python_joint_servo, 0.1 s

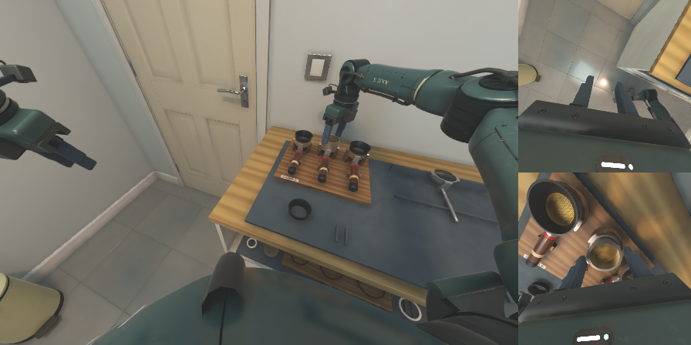R joints 101 35 -111 48 -73 85 -17, 609 -351 111, 0 1 -100, 46 -89 -1, 68. L joints 105 74 -83 116 -84 92 25, 428 318 226, 29 -9 -95, -30 -95 0, 39. Torso joints 385. Base. Camera 110 -12 456, 71 -10 -70, -14 -99 0
right.servo_j([1.756, 0.607, -1.946, 0.840, -1.268, 1.479, -0.291])
right.gripper.move(0.068)
left.servo_j([1.834, 1.292, -1.446, 2.022, -1.470, 1.601, 0.439])
left.gripper.move(0.039)
torso.move(0.385)
base.move(0.000, 0.000, 0.000)

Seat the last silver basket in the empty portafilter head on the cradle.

right.servo_j([1.765, 0.606, -1.943, 0.838, -1.267, 1.490, -0.292])
right.gripper.move(0.046)
